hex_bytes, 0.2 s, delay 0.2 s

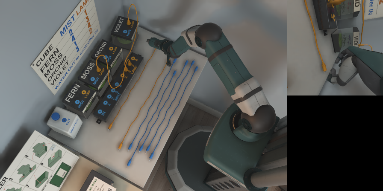R 100 1319 847, 18 77 62, -94 -5 34, 12, tips 17 28 106, 18 67 108, 6 43 74. Base. Camera 1361, 1 93 37, 100 -2 0

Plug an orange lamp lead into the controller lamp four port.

8597E88BD800800800DEF800800800800800800800800800800800800
